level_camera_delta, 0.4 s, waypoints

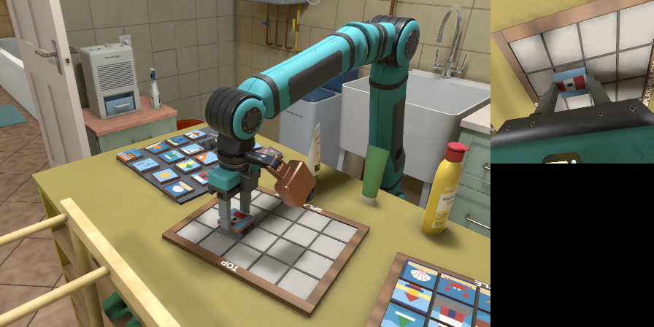R -16 465 644, 0 100 0, 59 0 81, 54. Camera 507, 0 47 88, 100 -1 0

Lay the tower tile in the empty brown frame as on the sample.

R499500501500500500490
